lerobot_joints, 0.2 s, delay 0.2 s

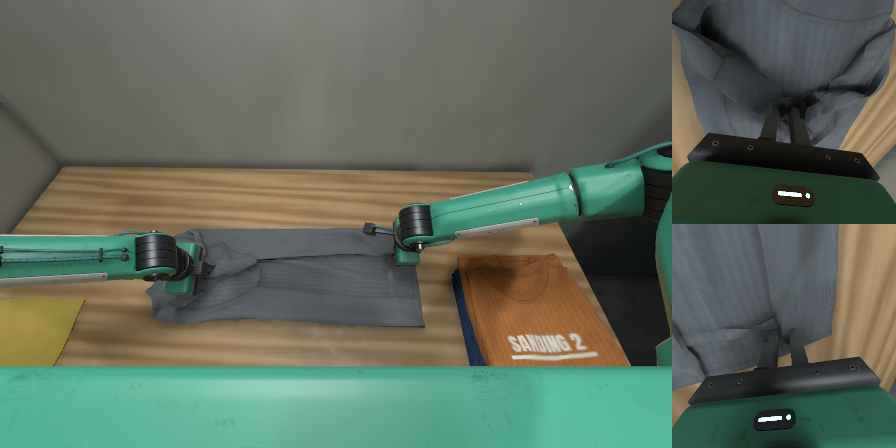R joints 81 36 -121 109 -129 58 0, 523 -165 824, 26 -1 -97, 97 0 26, 17. L joints 78 65 -122 120 43 -51 -14, 450 335 828, 26 -1 -97, 97 0 26, 17. Torso joints 730. Base. Head 0 54. Camera 128 1 1510, 58 0 -82, 0 -100 0
{"right_j1.pos": 80.7, "right_j2.pos": 35.8, "right_j3.pos": -121.1, "right_j4.pos": 108.6, "right_j5.pos": -129.5, "right_j6.pos": 57.9, "right_j7.pos": 0.5, "right_grip.pos": 15, "left_j1.pos": 78.2, "left_j2.pos": 64.8, "left_j3.pos": -122.3, "left_j4.pos": 119.7, "left_j5.pos": 43.1, "left_j6.pos": -51.3, "left_j7.pos": -14.3, "left_grip.pos": 15, "t1.pos": 729.7, "forward.pos": 0.0, "left.pos": 0.0, "turn_left.pos": 0.0, "pan.pos": 0.0, "tilt.pos": 54.4}

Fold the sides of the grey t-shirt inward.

{"right_j1.pos": 81.2, "right_j2.pos": 36.1, "right_j3.pos": -122.1, "right_j4.pos": 110.8, "right_j5.pos": -127.6, "right_j6.pos": 58.5, "right_j7.pos": 0.9, "right_grip.pos": 15, "left_j1.pos": 78.6, "left_j2.pos": 65.1, "left_j3.pos": -122.9, "left_j4.pos": 120.7, "left_j5.pos": 45.8, "left_j6.pos": -52.8, "left_j7.pos": -15.7, "left_grip.pos": 15, "t1.pos": 729.1, "forward.pos": 0.2, "left.pos": -0.1, "turn_left.pos": 0.0, "pan.pos": 0.0, "tilt.pos": 54.4}
